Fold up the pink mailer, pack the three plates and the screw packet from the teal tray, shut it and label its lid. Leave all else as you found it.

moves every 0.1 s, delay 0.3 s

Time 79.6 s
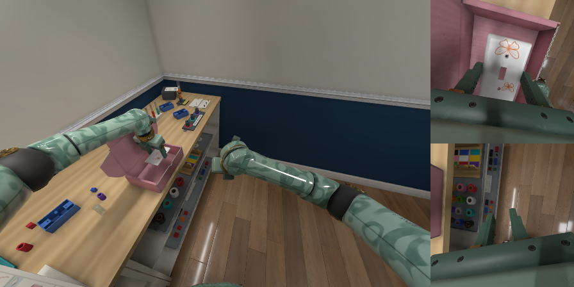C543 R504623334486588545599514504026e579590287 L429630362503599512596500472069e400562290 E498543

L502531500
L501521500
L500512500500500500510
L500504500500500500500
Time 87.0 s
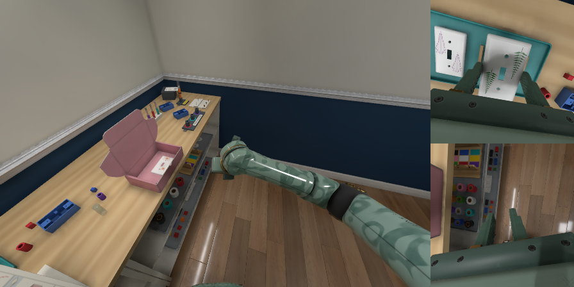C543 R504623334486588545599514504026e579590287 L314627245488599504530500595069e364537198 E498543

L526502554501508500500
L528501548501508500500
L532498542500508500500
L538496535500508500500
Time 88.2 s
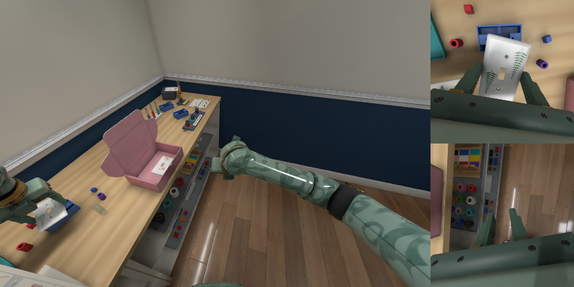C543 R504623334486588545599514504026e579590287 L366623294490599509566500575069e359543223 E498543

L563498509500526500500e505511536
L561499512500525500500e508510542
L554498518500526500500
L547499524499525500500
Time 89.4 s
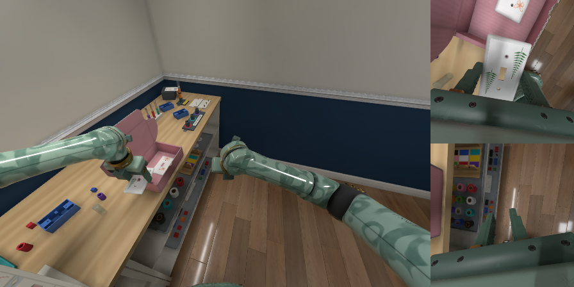C543 R504623334486588545599514504026e579590287 L426622327501599512599500490069e376556270 E498543

L504511546502506500500
L502520530502504500500
L499516515
hold
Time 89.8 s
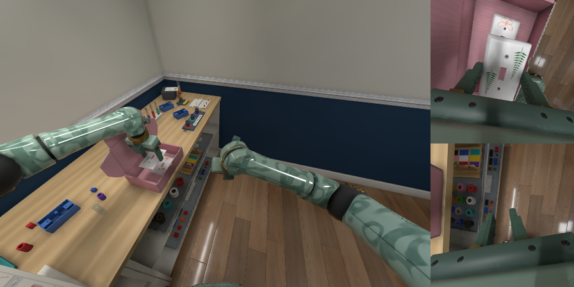C543 R504623334486588545599514504026e579590287 L429623354503599511597500476069e393559286 E498543

hold
hold
hold
hold
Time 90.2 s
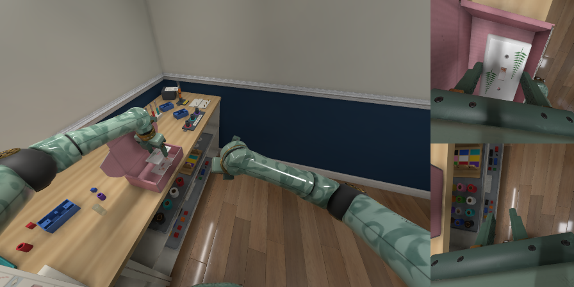C543 R504623334486588545599514504026e579590287 L430628362504599512596500472069e401562290 E498543

L500517500
L500534500
L500538501
L500533501500500501500e514513502
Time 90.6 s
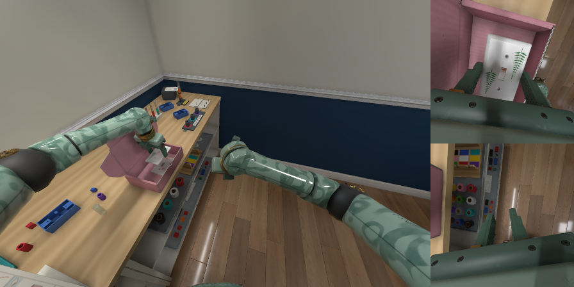C543 R504623334486588545599514504026e579590287 L430629363504599513596500472069e401562290 E498543

L500525499e511509502
L500516499500500500510
L500508500
L500502500
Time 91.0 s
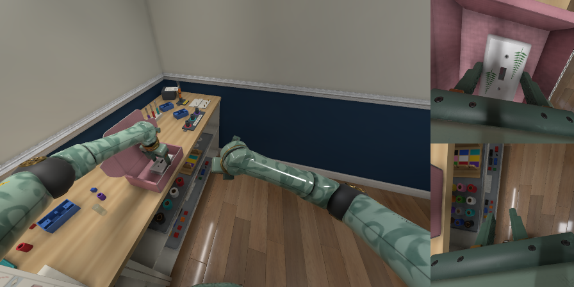C543 R504623334486588545599514504026e579590287 L430645363503599512596500472069e406569290 E498543

hold
hold
hold
hold
hold
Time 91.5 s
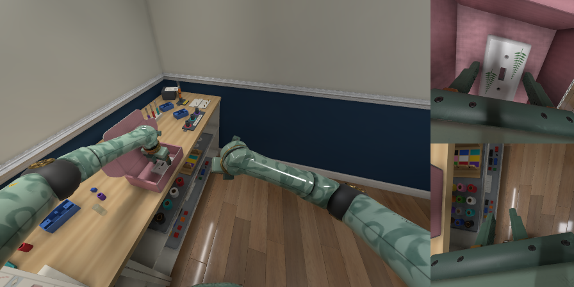C543 R504623334486588545599514504026e579590287 L430648363503599512596500472079e409571291 E498543

L500498499
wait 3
L501472500
L500445498
L498440491500499500500
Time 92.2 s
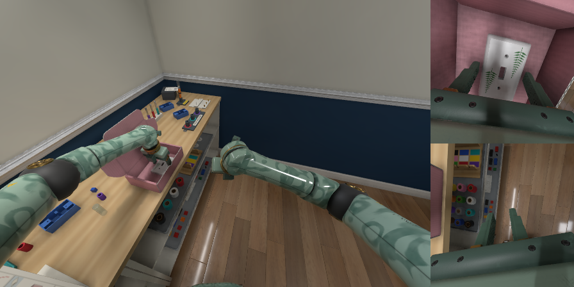C543 R504623334486588545599514504026e579590287 L430648363503599512596500472079e408571290 E498543

L498450482500498500500
L496469464500495500500e462480480
L494487445499492500503
L492496435499491500500
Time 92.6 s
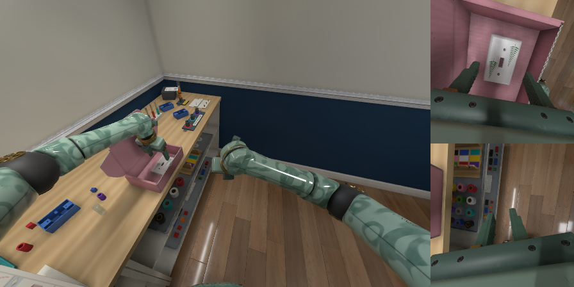C543 R504623334486588545599514504026e579590287 L430630361503599512596500473079e400563289 E498543

L492498433499490499503
L492499435498490499500
L489499436498491500500
L483499442499491500500
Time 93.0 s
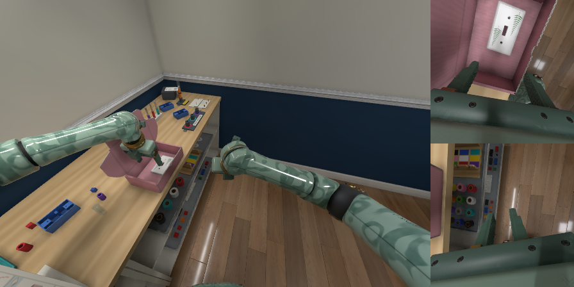C543 R504623334486588545599514504026e579590287 L428622341501599514599501483082e383557277 E498543

L476499449499489500500
L466500458498484500500
L456501466499478499500
L448502476499475499500
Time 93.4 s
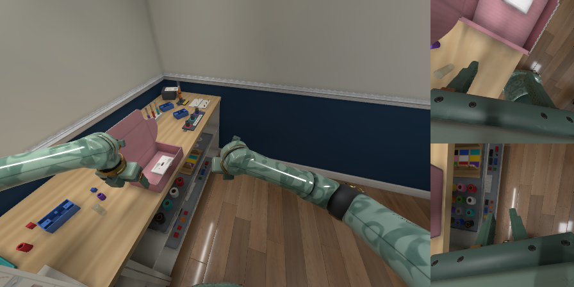C543 R504623334486588545599514504026e579590287 L422621314500599514600500497083e369554260 E498543

L440501484499474500500
L436502488499474501500
L436502490500475500500
L439502491500475500500
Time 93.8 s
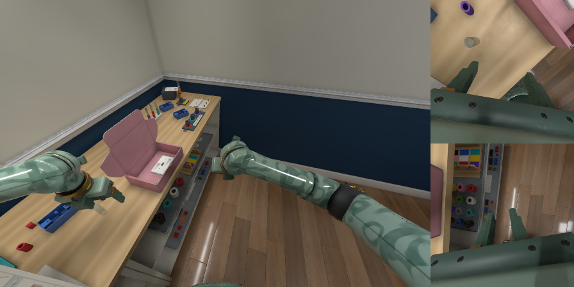C543 R504623334486588545599514504026e579590287 L404621299497599512596499527083e361549239 E498543

L441503491500475501500
L437506491500479501500
L431509490500484500500
L432511485500488500500
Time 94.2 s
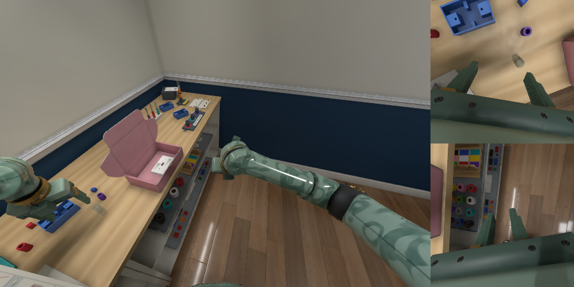C543 R504623334486588545599514504026e579590287 L377622295493599510579499562083e360544225 E498543

Re500500500 L438512479500490501500e500501492
L451510470500492501500
L462507461500493501500
L470504452500494501500
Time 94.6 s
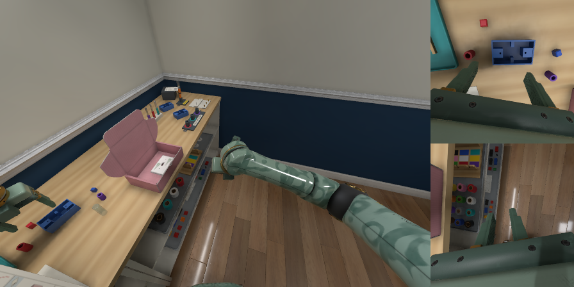C543 R504623334486588545599514504026e580590287 L348626289491599507559500580083e360542220 E498543

L475502448500494501500
L478502443500494500500e507491468
L479502439500494500500e509493466
L479501438500494500500e511493467
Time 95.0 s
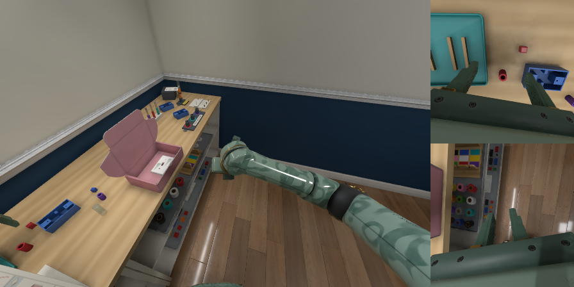C543 R504623334486588545599514504026e579590287 L330630273489599506550500587083e361540211 E498543

L479501437500494500500e512495469
L480501438500494500500e511498473
L479501438499494500500e511502476
L479501438499494500500
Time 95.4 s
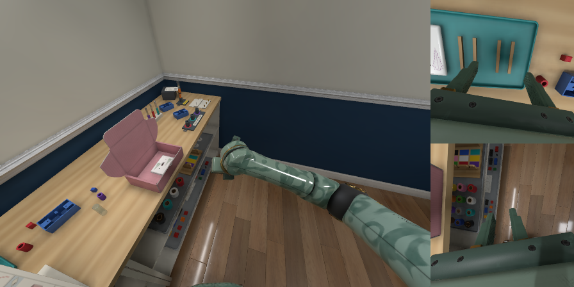C543 R504623334486588545599514504026e579590287 L320630247489599505541500591083e364536197 E498543

L481502442500495500500
L489501464500497501500
L497500488
hold
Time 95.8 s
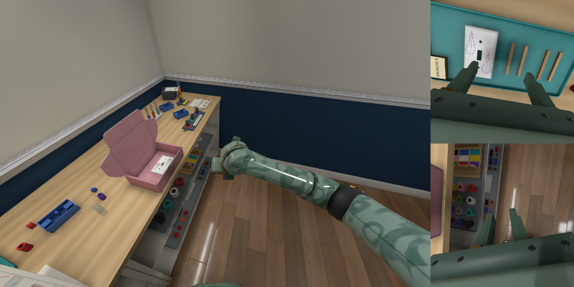C543 R504623334486588545599514504026e579590287 L311631219489599504533500594083e369537186 E498543

hold
hold
hold
L500499501
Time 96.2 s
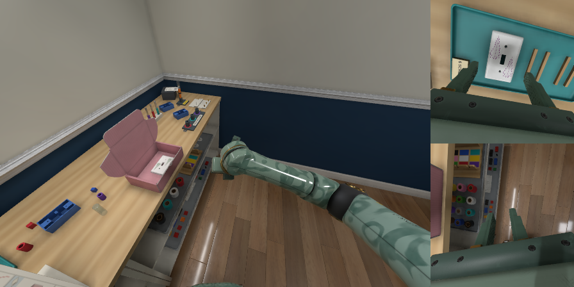C543 R504623334486588545599514504026e579590287 L308632210488599504530500595083e371539183 E498543

L499499502
L499500501
hold
hold
